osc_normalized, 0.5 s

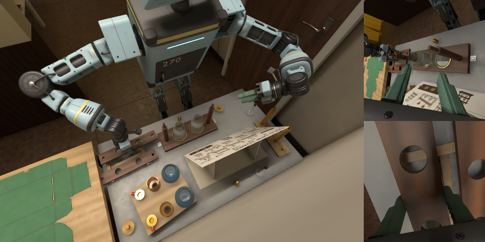R 289 -402 774, 0 -1 -100, 100 5 0, 57. L 411 158 1015, -48 -66 -58, 12 61 -79, 42. Base. Camera 719 -295 1604, -46 23 -86, 44 90 0

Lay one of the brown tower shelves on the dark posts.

[-0.001, 0.007, 0.732, -0.002, -0.004, -0.020, 0.14, 0.000, 0.000, 0.000, 0.000, 0.000, 0.000, 0.24, 0.000, 0.000, 0.000]
